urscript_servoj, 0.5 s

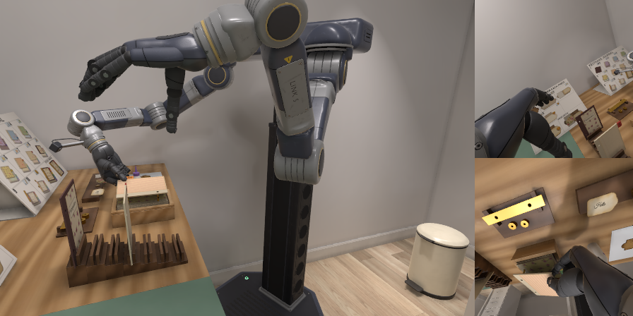R joints 51 59 -74 62 96 -100 95, 475 -201 97, -20 95 -22, -18 -26 -95, 0, tips 16 42 124, 17 54 125, 7 45 63, -10 43 56, -22 42 51. L joints 19 56 -2 83 57 -94 -23, 599 177 338, 20 -45 -87, -73 52 -44, 96, tips 15 12 123, 21 -106 124, 4 -106 125, -13 -107 122, -28 -104 102. Torso joints 594. Base. Camera 781 568 371, -69 -67 -25, -70 71 2
servoj([0.8967, 1.0293, -1.2894, 1.0752, 1.6669, -1.7450, 1.6549]) # right
rq_move(255) # right
set_thumb([0.016, 0.042, 0.124]) # right
set_index([0.017, 0.054, 0.125]) # right
set_middle([0.007, 0.045, 0.063]) # right
set_ring([-0.010, 0.043, 0.056]) # right
set_little([-0.022, 0.042, 0.051]) # right
servoj([0.3341, 0.9694, -0.0287, 1.4456, 0.9951, -1.6324, -0.3949]) # left
rq_move(0) # left
set_thumb([0.015, 0.012, 0.123]) # left
set_index([0.021, -0.106, 0.124]) # left
set_middle([0.004, -0.106, 0.125]) # left
set_ring([-0.013, -0.107, 0.122]) # left
set_little([-0.028, -0.104, 0.102]) # left
set_torso([0.594])
set_base([0.000, 0.000, 0.0000])

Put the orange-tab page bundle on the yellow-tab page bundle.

servoj([0.8894, 1.0137, -1.2936, 1.0525, 1.6573, -1.7356, 1.6348]) # right
set_thumb([0.019, 0.062, 0.114]) # right
set_index([0.020, 0.033, 0.114]) # right
set_middle([0.007, 0.045, 0.062]) # right
set_ring([-0.010, 0.044, 0.056]) # right
